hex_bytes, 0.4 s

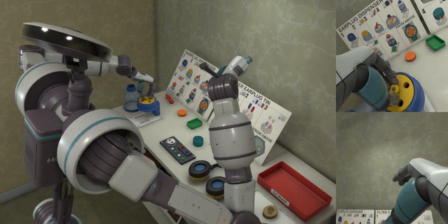R 228 632 1180, -13 55 83, 80 -43 41, 119, tips 21 -14 152, 30 130 154, 6 130 155. L -125 1040 1629, 2 100 -2, -82 0 -58, 13, tips 21 -36 153, 34 -73 155, 9 -67 154. Camera 1193, 0 58 82, 100 0 0

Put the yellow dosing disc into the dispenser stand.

800800800800800800000800800800800800800800800800805807881800800800FF1800800800800800800800800800
